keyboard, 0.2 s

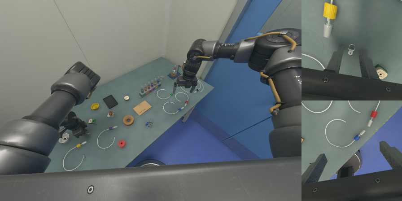R 221 516 468, 0 100 0, 100 0 5, 110. L -447 687 239, 0 100 -1, -56 0 83, 34. Base. Camera 714, 0 80 60, 100 0 0

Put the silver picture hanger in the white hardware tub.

L> f9
